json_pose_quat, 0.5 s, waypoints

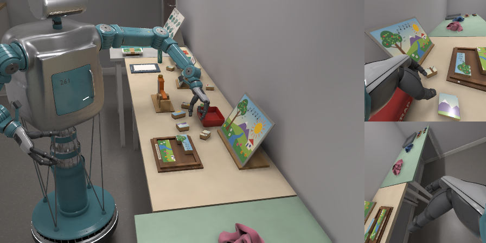R 385 -275 156, 44 82 -36, 71 -56 -41, 96, tips 15 -12 123, 21 106 124, 4 106 125. L 527 387 76, 3 -51 -86, -100 -7 0, 28, tips 15 -17 124, 16 -77 125, 6 -43 74. Base. Camera 1398 -843 842, -54 70 -47, 78 63 3
{"right": {"position": [0.385, -0.275, 0.156], "rotation": [0.393, -0.787, -0.252, -0.404], "gripper": 0.096, "thumb": [0.015, -0.012, 0.123], "index": [0.021, 0.106, 0.124], "middle": [0.004, 0.106, 0.125]}, "left": {"position": [0.527, 0.387, 0.076], "rotation": [0.181, 0.706, -0.656, 0.193], "gripper": 0.028, "thumb": [0.015, -0.017, 0.124], "index": [0.016, -0.077, 0.125], "middle": [0.006, -0.043, 0.074]}, "base": [0.000, 0.000, 0.000]}

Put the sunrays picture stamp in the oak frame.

{"left": {"position": [0.384, 0.455, 0.057], "rotation": [0.218, 0.566, -0.780, 0.154], "gripper": 0.029, "thumb": [0.015, -0.016, 0.124]}}
